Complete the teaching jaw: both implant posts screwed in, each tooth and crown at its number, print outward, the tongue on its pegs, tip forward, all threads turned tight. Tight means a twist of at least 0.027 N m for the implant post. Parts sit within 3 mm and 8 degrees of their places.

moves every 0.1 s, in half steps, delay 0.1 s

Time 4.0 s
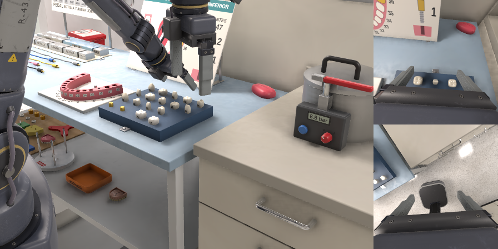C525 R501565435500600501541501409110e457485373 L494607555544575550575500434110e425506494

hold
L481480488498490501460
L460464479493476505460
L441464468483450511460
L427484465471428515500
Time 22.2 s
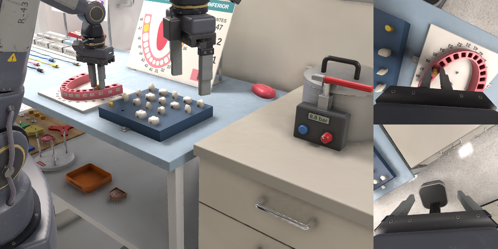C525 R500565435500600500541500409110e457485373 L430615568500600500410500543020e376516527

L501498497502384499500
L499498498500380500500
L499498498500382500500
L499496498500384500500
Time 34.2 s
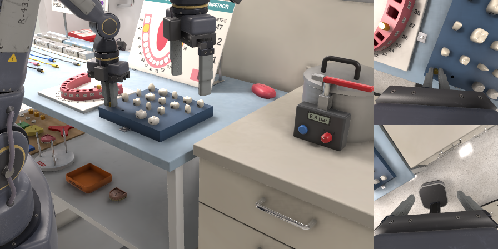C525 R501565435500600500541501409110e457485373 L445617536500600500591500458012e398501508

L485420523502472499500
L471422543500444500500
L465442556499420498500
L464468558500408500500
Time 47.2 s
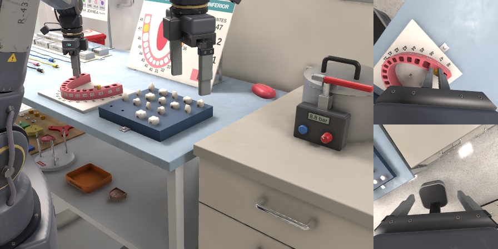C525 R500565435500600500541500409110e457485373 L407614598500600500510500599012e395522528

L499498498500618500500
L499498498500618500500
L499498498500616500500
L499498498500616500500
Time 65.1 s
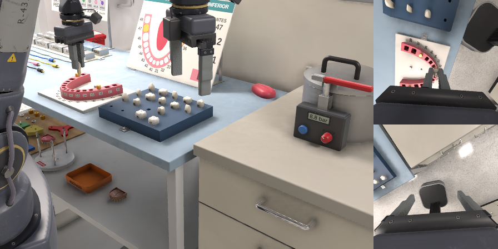C525 R500565435500600500541501409110e457485373 L416596561500600500445500417013e358507517

L466546517
L489528504
hold
hold
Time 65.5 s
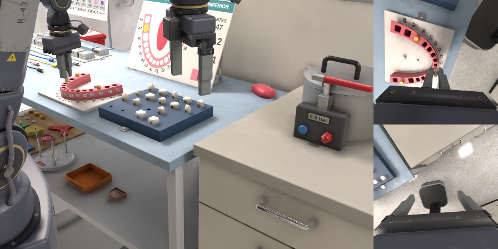C525 R500565436500600500541500409110e457485373 L407605565500600499446500416013e354510520

hold
hold
hold
L501498497
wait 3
L500510496
L500522496
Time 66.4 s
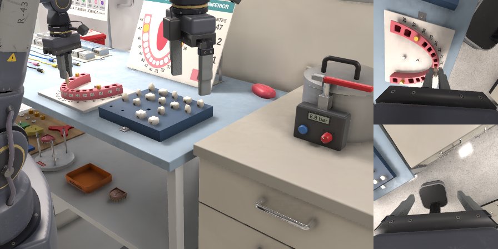C525 R500565435500600500541500409110e457485373 L407605566500600500446500416013e354510520

L501528497
L501526497
L501522497
L499520496
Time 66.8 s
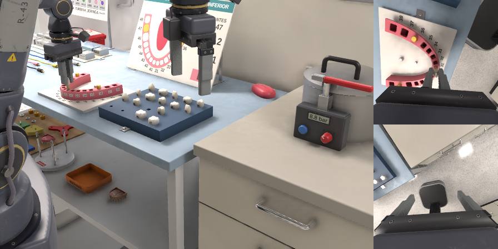C525 R500565436500600500541500409110e457485373 L407611565500600500446500416013e355512522

L501516497
L501512497
L501504497
L501502497502500499500
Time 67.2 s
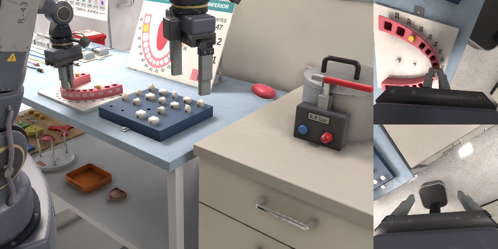C525 R500565436500600500541500409110e457485373 L407614565500600500446500416013e355514523

hold
hold
hold
L501498497500500500510
L501498497500500500509
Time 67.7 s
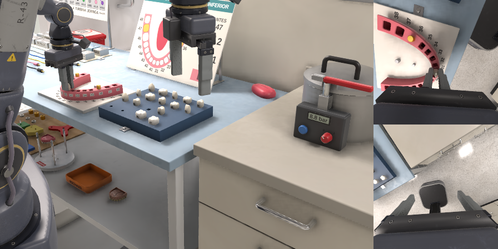C525 R500565435500600500541500409110e457485373 L407615565500600500446500416013e356514523

hold
hold
hold
hold
L499482498
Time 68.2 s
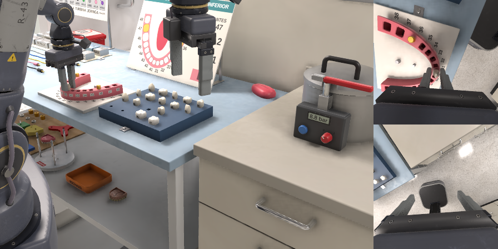C525 R500565435500600500541500409110e457485373 L407615565500600500446500416022e356514523

L499456498
L521434494500500500505
L556430485500502500500e519484493
L590444479500504500500
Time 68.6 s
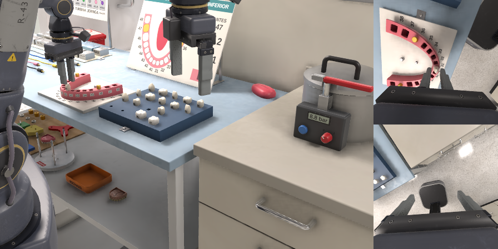C525 R500565435500600500541500409110e457485373 L408608565500600500447500416022e356511521

L611466476500506500500
L621486474500508500500
L623496474500508500500
L623498474500508500500
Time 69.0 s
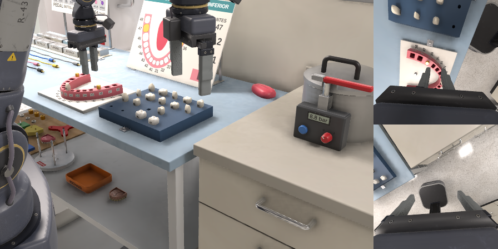C525 R500565435500600500541500409110e457485373 L430600561500600500443500418027e366513524

L621498474499506498500
L620498473501506497500e590542518
L621498474502508499500e596546511
L624498473502508499500
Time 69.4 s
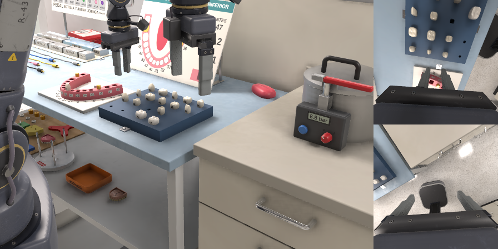C525 R500565435500600500541500409110e457485373 L452600557500600499440500420027e384520529

L621500474502508499500
L616512474502508499500
L606526476500506500500
L583546482
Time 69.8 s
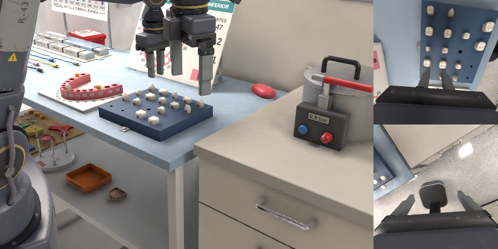C525 R501565435500600500541500409110e457485373 L480601552500600500435500424027e406529528

L546560492
L514560497
L501550497501500497500
L499530498
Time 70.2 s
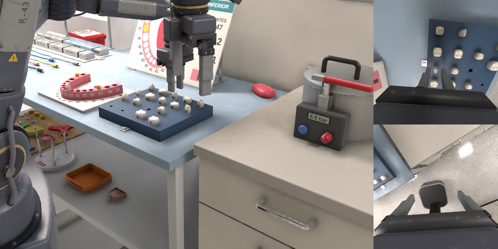C525 R501565435500600501541501409110e457485373 L492612550499600500434499425027e418539526

hold
hold
L498498501
hold
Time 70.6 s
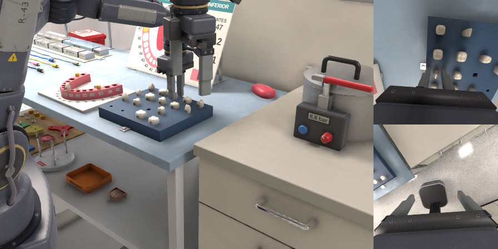C525 R500565435500600501541501409110e457485373 L492616549500600500434500425027e418541526

L497500499
L496502500
L496502500500500500473
hold
hold
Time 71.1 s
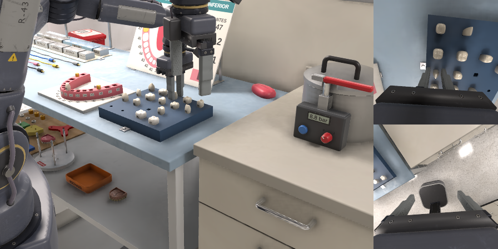C525 R501565435500600500541501409110e457485373 L491617550500600500434500425027e418541526

hold
hold
hold
L497482499
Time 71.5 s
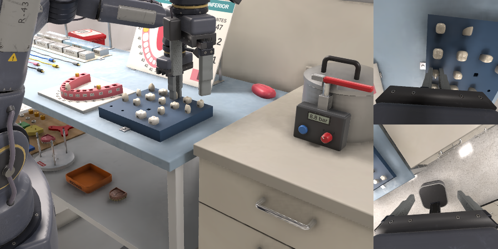C525 R501565435500600500541501409110e457485373 L491617550500600500434500425014e418541526

L497456499e497488497
L487424500e485470499
L467404504500496500500e467452502
L438410510500490500500
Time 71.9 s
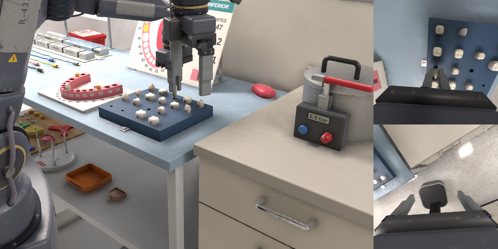C525 R501565435500600500541500409110e457485373 L491611550500600500434500425014e416538526

L407436513500484500500
L385468517498480501500
L377486520498478501500
L374496521498478501500
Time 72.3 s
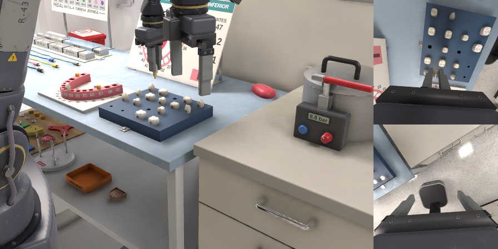C525 R500565435500600500541501409110e457485373 L474595553500600501441501419014e400524528

L375498521500478500500
L375498521500478500500e405464486
L375498519501478502500
L375500519499478503500
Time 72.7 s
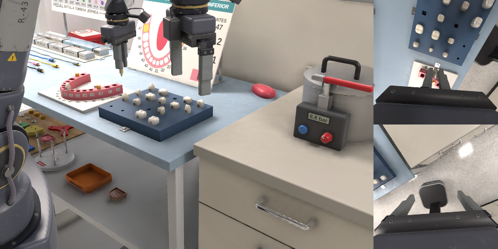C525 R500565435500600500541501409110e457485373 L448595557501600501455501411014e378515526

L375500521498478501500
L384510520500480500500
L393528516500484500500
L419540511500488500500
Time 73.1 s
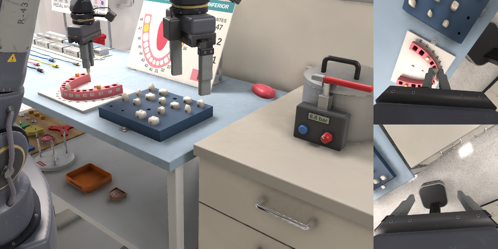C525 R500565435500600500541501409110e457485373 L423596562500600500469500405014e363508520

L452546507
L482534503
L494518500501500502500
Le496506506
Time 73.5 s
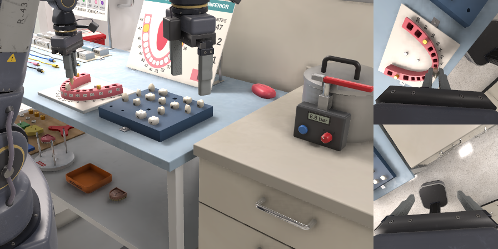C525 R500565435500600500541500409110e457485373 L411605564500600500474500403014e359508519

hold
hold
hold
L500508496
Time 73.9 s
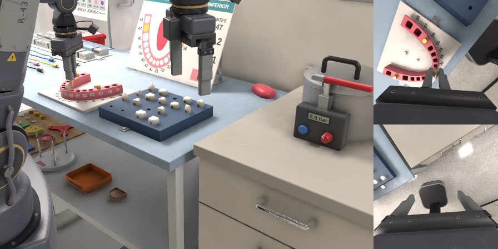C525 R500565435500600500541500409110e457485373 L411605564500600500475500403014e358509520

L500520496
L499528496
L499528498
L499522498
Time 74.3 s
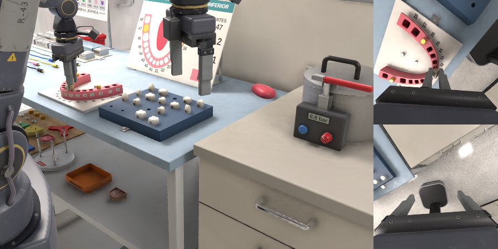C525 R500565435500600500541500409110e457485373 L411610563500600500475500403014e358510521

L499518498
L499514498
L499510498
L499504498
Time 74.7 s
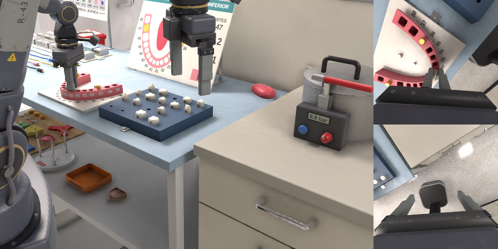C525 R500565435500600500541500409110e457485373 L411614564500600500475500403014e359512523

L499502498
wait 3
L500498496500500500510
L499498496500500500509
hold
hold
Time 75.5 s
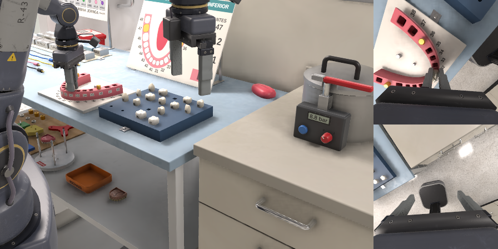C525 R500565436500600500541500409110e457485373 L411615564500600500475500403014e359513523

hold
hold
L501482497
L501456497
